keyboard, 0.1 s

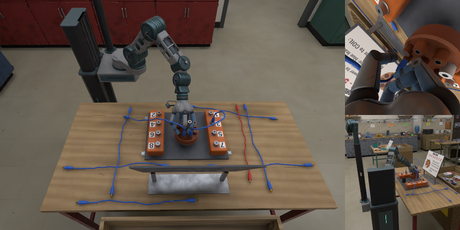R 59 835 558, 4 66 -75, 99 8 13, 31, tips 0 -29 157, -15 0 130, 0 21 157, 23 0 97. Base. Camera 990, 0 78 62, 100 0 0

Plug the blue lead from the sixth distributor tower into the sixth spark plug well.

> x5 middle 0 -1 0
